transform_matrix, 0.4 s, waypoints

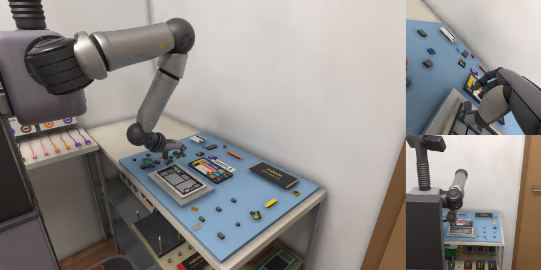R 367 -92 54, 23 7 -97, 97 -3 23, 15, tips 14 20 91, 14 59 91, 6 37 62, -8 34 55. Base. Camera -28 -756 486, 56 72 -40, 78 -62 -2
matrix: 0.016 0.973 0.229 0.367 0.997 -0.033 0.071 -0.092 0.077 0.227 -0.971 0.054; gripper: 0.015; thumb: 0.014 0.020 0.091; index: 0.014 0.059 0.091; middle: 0.006 0.037 0.062; ring: -0.008 0.034 0.055
base: 0.000 0.000 0.000

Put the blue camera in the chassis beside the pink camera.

matrix: 0.155 0.988 0.027 0.430 0.988 -0.156 0.010 0.012 0.014 0.025 -1.000 0.037; gripper: 0.017; thumb: 0.013 0.019 0.091
